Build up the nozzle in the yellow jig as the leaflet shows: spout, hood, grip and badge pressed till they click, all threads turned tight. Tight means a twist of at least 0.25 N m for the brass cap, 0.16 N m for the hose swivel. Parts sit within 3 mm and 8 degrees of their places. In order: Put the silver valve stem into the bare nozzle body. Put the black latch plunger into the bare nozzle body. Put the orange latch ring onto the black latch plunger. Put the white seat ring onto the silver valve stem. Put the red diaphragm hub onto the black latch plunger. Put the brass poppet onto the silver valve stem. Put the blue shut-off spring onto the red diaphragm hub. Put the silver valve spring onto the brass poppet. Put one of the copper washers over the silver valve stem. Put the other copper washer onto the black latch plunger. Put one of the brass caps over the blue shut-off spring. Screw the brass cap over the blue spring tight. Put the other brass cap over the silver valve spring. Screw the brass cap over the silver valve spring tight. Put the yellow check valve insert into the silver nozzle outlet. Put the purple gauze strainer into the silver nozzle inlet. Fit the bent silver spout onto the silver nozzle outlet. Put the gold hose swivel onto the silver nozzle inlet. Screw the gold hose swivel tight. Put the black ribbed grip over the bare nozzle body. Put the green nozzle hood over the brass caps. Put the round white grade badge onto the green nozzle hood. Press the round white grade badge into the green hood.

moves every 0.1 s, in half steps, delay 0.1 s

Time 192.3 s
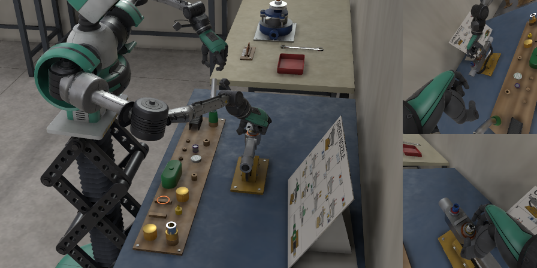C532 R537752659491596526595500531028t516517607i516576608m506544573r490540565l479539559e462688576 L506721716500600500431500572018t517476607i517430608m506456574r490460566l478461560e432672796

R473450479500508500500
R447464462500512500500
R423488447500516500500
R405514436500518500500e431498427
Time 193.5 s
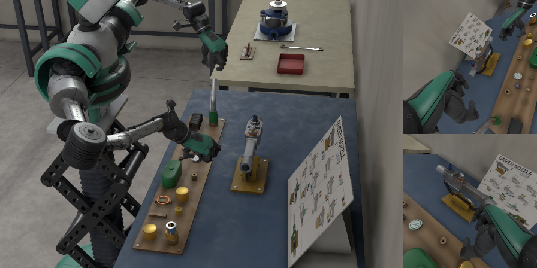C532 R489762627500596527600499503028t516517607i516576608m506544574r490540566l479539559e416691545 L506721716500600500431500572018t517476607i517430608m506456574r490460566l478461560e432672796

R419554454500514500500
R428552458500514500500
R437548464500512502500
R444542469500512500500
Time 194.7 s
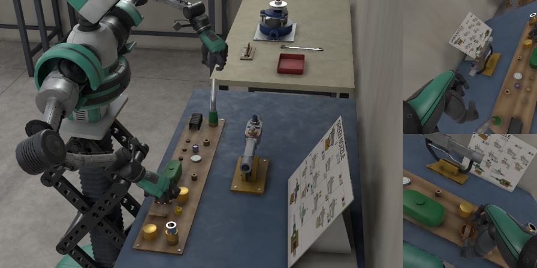C532 R462784612506596526598499481028t516517607i516576608m506544574r490540566l479539559e397692543 L506721716500600500431500572018t517476607i517430608m506456574r490460566l478461560e432672796

hold
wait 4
R502502502
R504506501
R502512500
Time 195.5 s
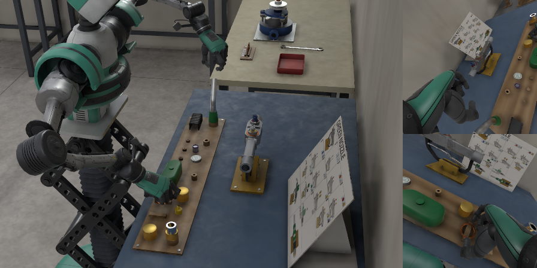C532 R462784612506596526598499480028t516517607i516576608m506544574r490540566l479539559e397692543 L506721716500600500431500572018t517476607i517430608m506456574r490460566l478461560e432672796

R500516500
R500514500
R500512500500500502500
hold
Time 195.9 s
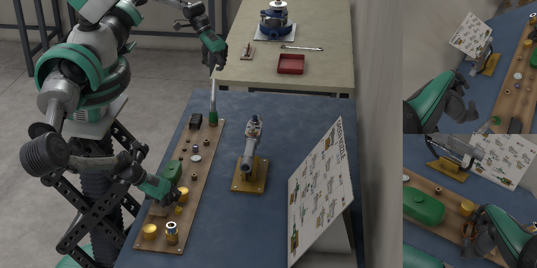C532 R462787613506596526598499481027t517518607i516576608m506544574r490540566l479539559e399694544 L506721716500600500431500572018t517476607i517430608m506456574r490460566l478461560e432672796

Rt499500500
R500504500
hold
hold
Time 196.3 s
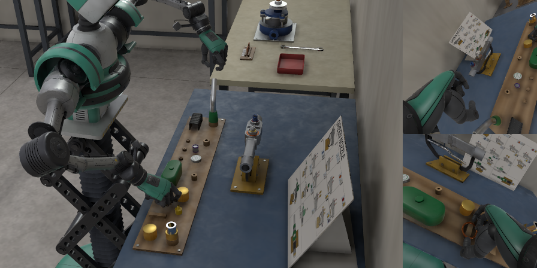C532 R462787613505596526598500481027t516518606i516576608m506544574r490540566l479539559e399694544 L506721716500600500431500572018t517476607i517430608m506456574r490460566l478461560e432672796

Ri500499500
Rt500505500i500495500
Ri501495500
R500502498i501495500
Rt500502500
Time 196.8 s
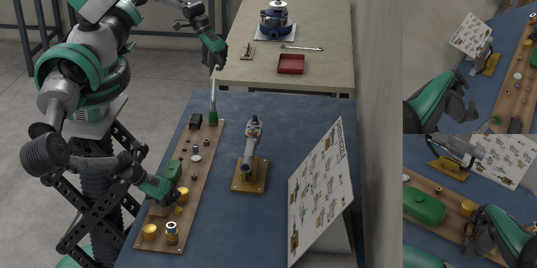C532 R462787613505596526598500481023t517520606i517572608m506544574r490540566l479539559e399694544 L506721716500600500431500572018t517476607i517430608m506456574r490460566l478461560e432672796

Rt499501500i500497499m500500499r500500499
R502504500t499503499i500496498m500500497r500500497l501501498
hold
Rt500504499i501494498m500500497r500500497l501500497
Rm500500497r500500497l500500498
hold
Rm500500497r500500497l500500498
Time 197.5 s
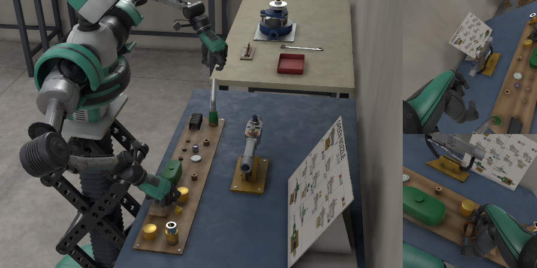C532 R462787613505596526598500481023t517520606i517572608m506544570r490540562l479539556e399694544 L506721716500600500431500572018t517476607i517430608m506456574r490460566l478461560e432672796

R502492500
R502472500500498498500m500500497r500501497l501501498
R519452510500490498500i501495499m500500497l500501498
R540440524500482500500t499502499i500496499m500500499l500501499
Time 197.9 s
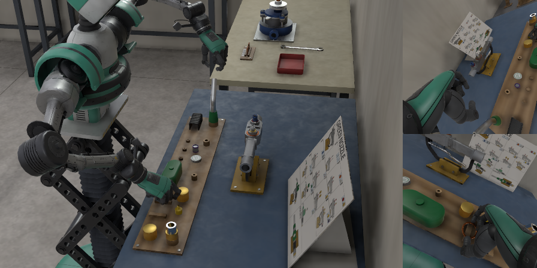C532 R463784613505596526598500482023t517520607i517572608m506544567r490541559l479540554e398693543 L506721716500600500431500572018t517476607i517430608m506456574r490460566l478461560e432672796

R564438544500476500500r499501500
R584440560500476500500m500500502r499501501l500500501
R594442568500478500500i501496499r500500502e597514512
R597442573500480500500
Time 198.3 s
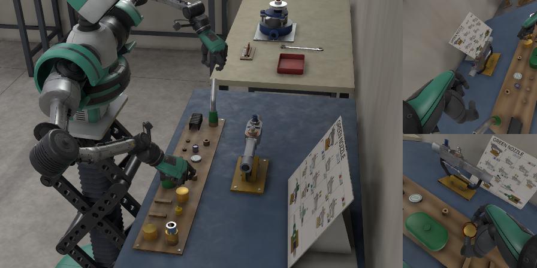C532 R477771622501596526600499498023t516520607i517572608m506544567r490542559l478541554e405693543 L506721716500600500431500572018t517476607i517430608m506456574r490460566l478461560e432672796

R596444576500482500500
R594444578502482500500
R592444579502482498500e606490545
R592446579500484498500
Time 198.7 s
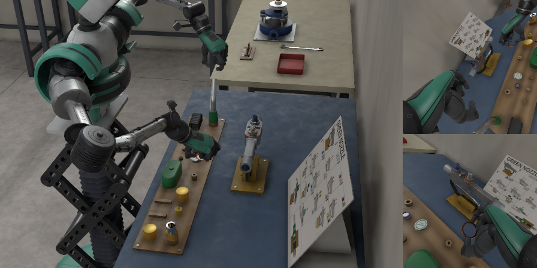C532 R499759640497596526599499513023t516520607i517572608m506544567r490541560l478540554e433693552 L506721716500600500431500572018t517476607i517430608m506456574r490460566l478461560e432672796

R592448579500484500500
R590450579502484500500t500503499
R587454574502486498500i500495499r500501499
R580460569500486498500i500495498m500500499l500500499e570478569
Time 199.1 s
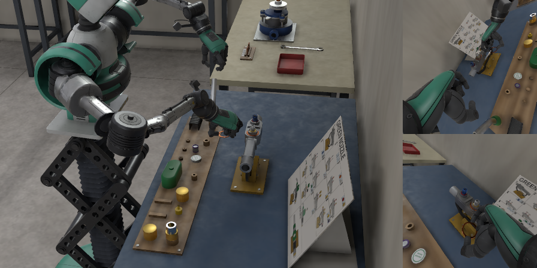C532 R518749656494596526597499524023t516520607i517572608m506544567r490541560l478540554e452690565 L506721716500600500431500572018t517476607i517430608m506456574r490460566l478461560e432672796

R572466562500486498500t500504499m500500498r500501498
R567472557502488498500i501494498
R560482551502488500500l500501499
R554490542500488500500m500501499r499500499
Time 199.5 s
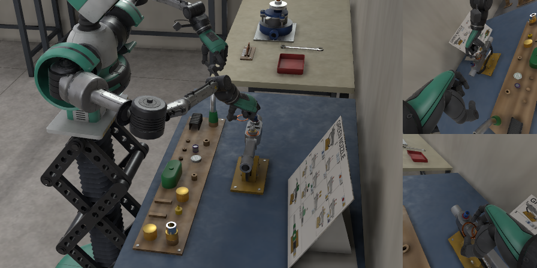C532 R531743667492596525595499533023t516520607i517572608m506544566r490542558l478540553e461687575 L506721716500600500431500572018t517476607i517430608m506456574r490460566l478461560e432672796

R546498533500488498500
R536506527500490498500
R525514519500490498500
R514516509502492498500t500503498i501495498
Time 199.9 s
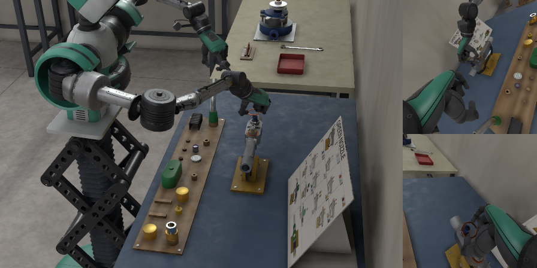C532 R539743674490597524591499541023t516520607i517572608m506545565r489542558l478541553e467688586 L506721716500600500431500572018t517476607i517430608m506456574r490460566l478461560e432672796

R507512503t500502499i501496499m500499501r500500501l501499501
Rm500499502
R500502500500500500500r500499502
Ri500496499m500500502l501500501
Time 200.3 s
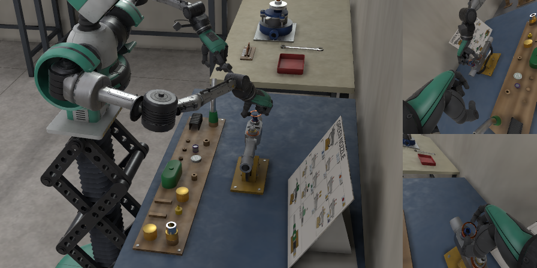C532 R541745675490596525590498543023t517520607i517572608m506544566r490542559l478541553e468690589 L506721716500600500431500572018t517476607i517430608m506456574r490460566l478461560e432672796

R500500500
hold
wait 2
R498502500500500502500
R496506501499500504500
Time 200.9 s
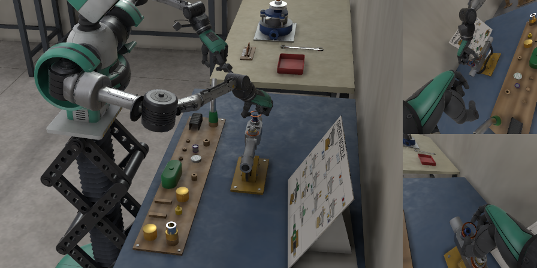C532 R541746675490596525590498543023t517520607i517572608m506544568r490541560l479541554e468690589 L506721716500600500431500572018t517476607i517430608m506456574r490460566l478461560e432672796

R496510501499500504500
R498510500
R500510500
R500510500
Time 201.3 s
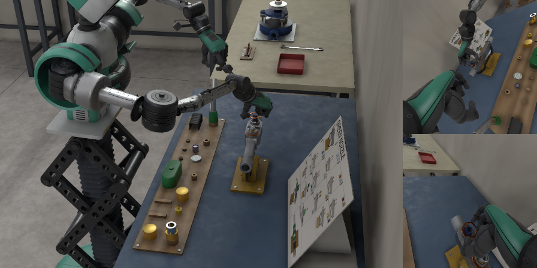C532 R540747675488596524590501543023t517520607i517572608m506544568r490541560l479541554e468691589 L506721716500600500431500572018t517476607i517430608m506456574r490460566l478461560e432672796

R500512500
R500512500e500498502
R500510500
R500508500
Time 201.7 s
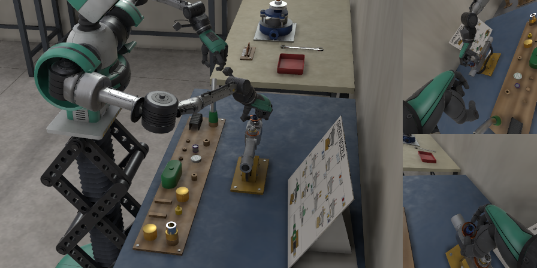C532 R540750675488596524590501543023t517520607i517572608m506544568r490541560l479541554e468692590 L506721716500600500431500572018t517476607i517430608m506456574r490460566l478461560e432672796

R500510498
R500510498
R500508500
R500508500
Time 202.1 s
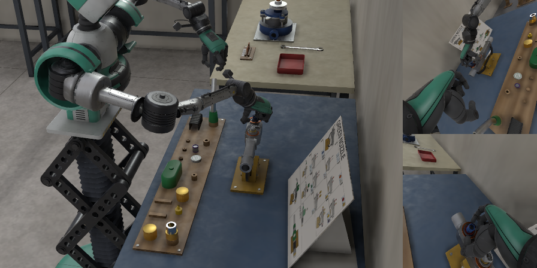C532 R540752675488596524590501543023t517520607i517572608m506544568r490541560l479541554e468692590 L506721716500600500431500572018t517476607i517430608m506456574r490460566l478461560e432672796

hold
hold
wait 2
Lt500502504i499496506m499500505
Lt501512513i500484515m499497523
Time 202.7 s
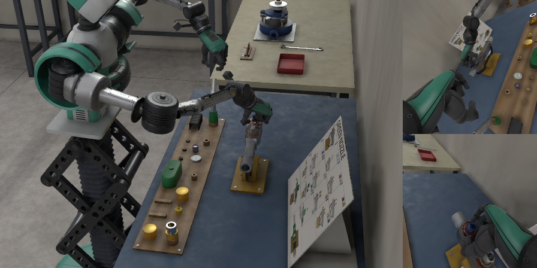C532 R540753675488596524590501543023t517520607i517572608m506544568r490541560l479541554e468693590 L506721716500600500431500572018t517476607i517430608m506456574r490460566l478461560e432672796

Lt500525517i501472516m498475544
Lt500531512i504471509m500449545
Li505484503m500441528
Lt498512499i506494500m502463508
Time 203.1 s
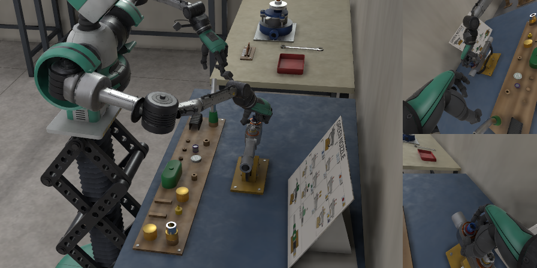C532 R540753675488596524590501543023t517520607i517572608m506544568r490541560l479541554e468693590 L506721716500600500431500572065t517499624i518402625m504436617r490460566l478461560e432672796

Lt498505499i504498500m501481500
hold
hold
Rt500501499i501498499 L500500498t499491501i500505500m500506499
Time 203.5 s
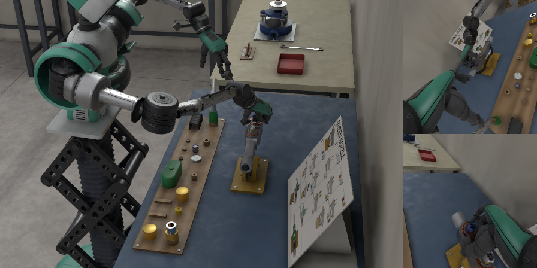C532 R540753675488596524590501543023t517520607i517572608m506544568r490541560l479541554e468693590 L506721716500600500431500572096t516512623i523396625m506395626r490460566l478461560e432672796

Rt500501500i500499500 Lt500485501i500510500m500512499
Rt500499500i500501500 Lt500484501i500510500
Rt500498500i500502500 L499502496t500487500i500506499m500511500
Rt498497500i499503500 L497508484500502500500t500488500i500507499m500513500
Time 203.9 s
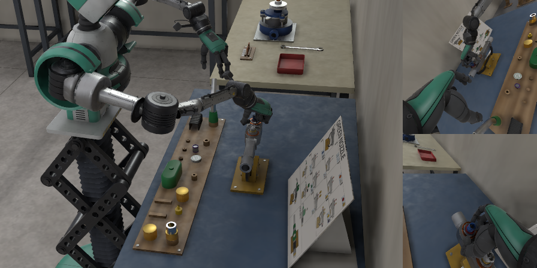C532 R540753675488596524590501543023t517520607i517572608m506544568r490541560l479541554e468693590 L506722716500600500431500572078t515499624i523406626m506404625r490460566l478461560e432672796

R500496500t500498500i500504500m500500503r500500502l500500502 L493516469500504500500t500492500i500511500m501512500
R500484500t500499500m500499505r500498503 L495526446500506500500t500495500i500511500m501505500
R499472496i500501499r500498503 L497534427500506500500i500505500m500504500
R494460481498502498500m500500504r500499503l500500502 L499544408498506500500i500499500m500501500
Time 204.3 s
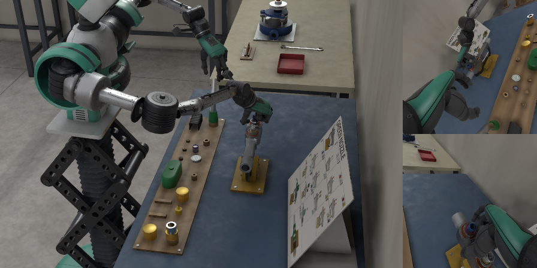C532 R540752675488596524590500543028t516517607i516576608m506544570r490541562l478540556e468692590 L505725710500600500432500574056t515488624i523417626m507417625r490460566l478461560e438674795

R485456460494504499500 L500548394498506498500t500494500i500501500m500504500r500500499l501500499
R471460429491506498500r500500502l500500502 L498550386500506498500t499500500i500501500m500501500r500500501l501500500e610558448
R457470403491508498500r500500502e457468413 L494550383500504498500t500496500i500504500m500502500r500500499l500500499e607558435
R449480384491508498500r500501502e443472404 L488550384500504498500t500502500i500501500m500500501r500500501l500500501e596558424
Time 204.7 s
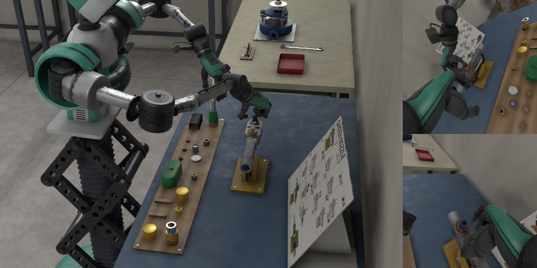C532 R537744667490597521591501541027t516517607i516576607m506544574r490540564l478540558e465687582 L505735690500600499436500577050t515484624i523418626m506420625r490460565l479461559e458685788

R446484379491506498500r500501501l500499501e431478406 L482552385500504498500m500500501
R443494377491506498500e419486409 L476552387500504498500m500499500
R444494379491506498500e416486420 L472550387498504498500m500500499
R444496379492506500500l501499501e409488427 L465552391498504500500t500501500
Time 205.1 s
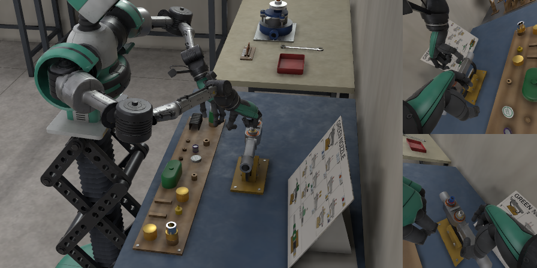C532 R527741642494599516593500536027t516517607i516576607m506544574r490540566l478540559e451683562 L502745666501600500438501579051t515486624i523420626m506420626r490460566l479461560e477697770

R444494379492506500500e402490435 L459554394500504500500l500500499
R443494377492504500500e396492442 L454552399500504498500
R443492377494504499500e392490451 L453550404498504498500
R444490379494504499500 L453548414
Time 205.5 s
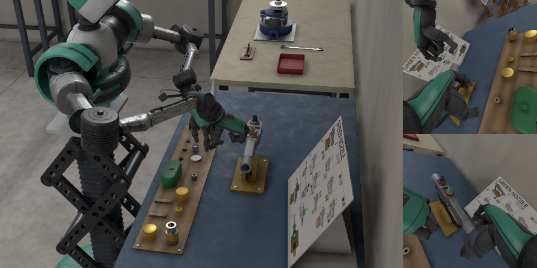C532 R515739618496599510595501532027t516517607i516576607m506544574r490540566l479539560e431681549 L494756644501600499441501581052t515486624i523420626m506420625r490460566l478461560e485708750

R444490379494506499500 L455544424500504500500
R444486379494504499500 L458540435
R444486379494504499500 L461538443500504498500
R446484381494504499500 L467536452
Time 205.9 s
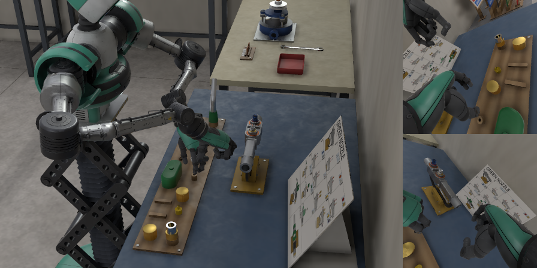C532 R504737592498600506596500528027t516517607i516576607m506544574r490540566l479539560e408679542 L484766627501600499443501582052t515487624i523420626m506420625r490460566l478461559e485717733

R447482383494504499500 L471534459498502500500
R450480388494504499500 L479530468498502500500
R453482395 L487528476
R461484410496502501500 L495524487500502500500
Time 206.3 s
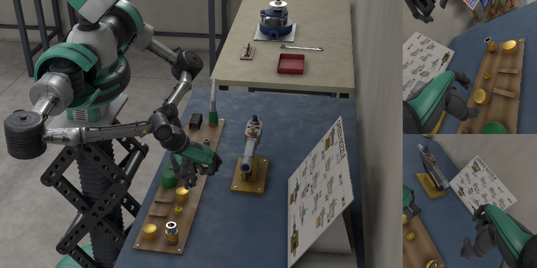C532 R493733568499600502597500525027t516517607i516576607m506544574r490540566l479539560e388678543 L478773618501600499444502583052t515487624i523420626m506420625r490460566l478461559e482722723

R468486427496502501500e463506510 L499518496e501502496
R477490448 L500510500e502498500
R484492463498502500500
R492496479
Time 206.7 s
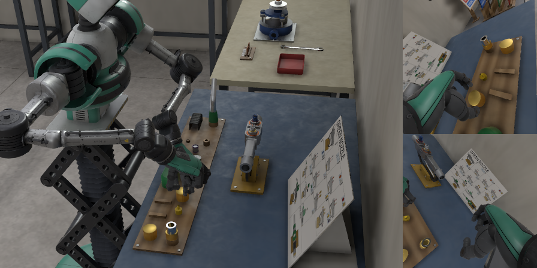C532 R486731552499600500597501524027t516517607i516576607m506544574r490540566l479539560e380679545 L477777617501600499445501584052t515487624i523420626m506420625r490460566l478461559e482723722

hold
R500500500500500500500
hold
hold
L500508500
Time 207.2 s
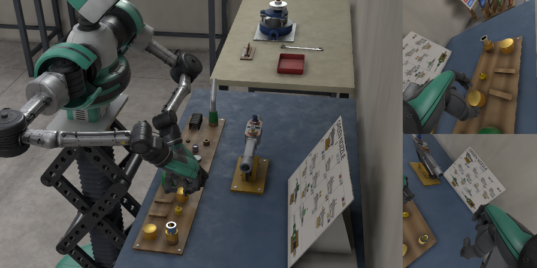C532 R485730549499600500597501523027t516517607i516576607m506544574r490540566l479539560e378678545 L477777617501600499445502583052t515487624i523420626m506420625r490460566l478461559e482723722

L500514502
L500518502
L502516502
L500512500
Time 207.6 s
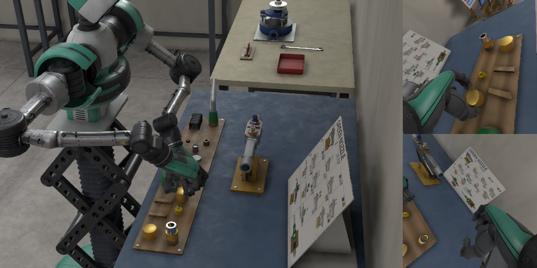C532 R485730549499600500597501523027t516517607i516576607m506544574r490540566l479539560e378678545 L478780617501600499445502583052t515487624i523420626m506420625r490460566l478461559e481723722

L500508500
L500504500
hold
L500500500
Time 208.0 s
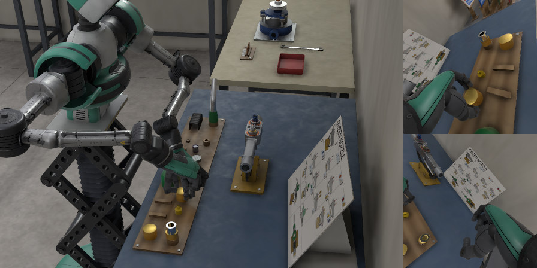C532 R485730549499600500597501523027t516517607i516576607m506544574r490540566l479539560e378678545 L478781617501600499445502583052t515487624i523420626m506420625r490460566l478461559e480724722

hold
L500500500t500497500i500503500m500502500
Lt500495500i500505500m500504500
Lm500504500
Lt500496500i500505500m500504500
Lt500496500i500505500m500504500
Lt500496500i500505500m500504500
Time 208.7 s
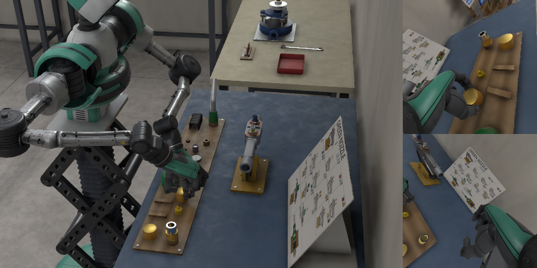C532 R485730549499600500597501523027t516517607i516576607m506544574r490540566l479539560e378678545 L478782617501600499445502583043t515482624i523425626m506424625r490460566l478461559e480724722

Lt500496500i500505500m500504500
Lt500501500i500501500m500504501
Lm500504501
Lt500495499i500503499m500501499
Lt501486498i500507499m500502499r500500497l501500498
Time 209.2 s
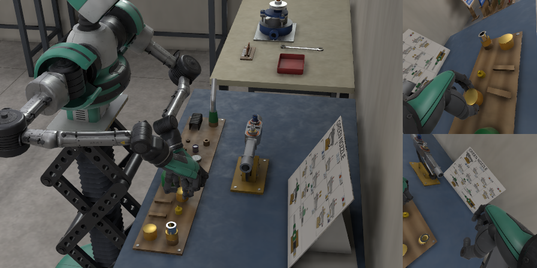C532 R485730549499600500597501523027t516517607i516576607m506544574r490540566l479539560e378678545 L478781617501600499445502583038t515482625i523428626m506429626r490460566l478461559e480724722

Lt501485497m500502498
L500496500m500504499r500500497l501499497
L503482504500494500500i499508498m500506498r500500497
L508466507500488498500t501488498i499509498l501499498
